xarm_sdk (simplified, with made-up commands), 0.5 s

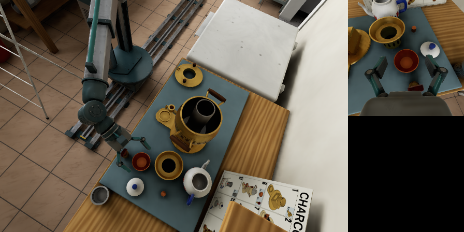R 648 -764 61, 82 -16 -55, -19 -98 0, 90. Camera 746 -832 718, -10 39 -91, 88 47 11
arm.set_servo_cartesian([648.3, -763.9, 61.0, 179.6, -57.0, -10.6])
arm.set_gripper_position(798)

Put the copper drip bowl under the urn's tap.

arm.set_servo_cartesian([654.4, -765.5, 46.0, 179.6, -56.9, -10.7])
arm.set_gripper_position(461)
